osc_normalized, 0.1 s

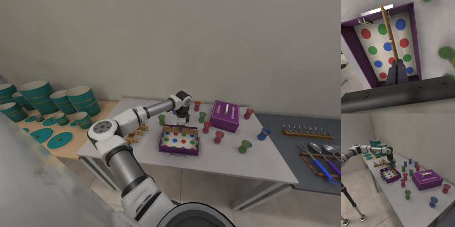R 689 219 92, 0 0 -100, 93 37 0, 2. Base. Camera 244 41 630, 66 37 -65, 49 -87 0

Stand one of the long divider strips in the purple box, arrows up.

[0.000, 0.000, -0.041, 0.000, 0.000, 0.000, 0.99, 0.000, 0.000, 0.000]
